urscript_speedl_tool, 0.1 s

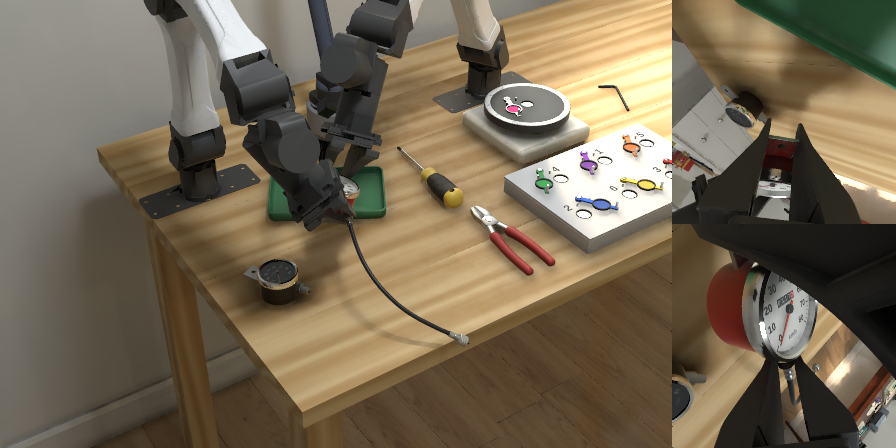R -10 818 1109, 60 80 -4, 79 -58 19, 15. L -32 832 1203, -27 81 -52, 93 35 6, 23. Camera 924, -2 60 80, 100 3 0

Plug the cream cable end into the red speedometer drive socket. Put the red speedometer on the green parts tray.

speedl(in_tool([0.000, 0.000, 0.000, 0.00, 0.00, 0.00]), a=5) # right
rq_move(119) # right
speedl(in_tool([0.000, 0.000, 0.000, 0.00, 0.00, 0.00]), a=5) # left
rq_move(209) # left
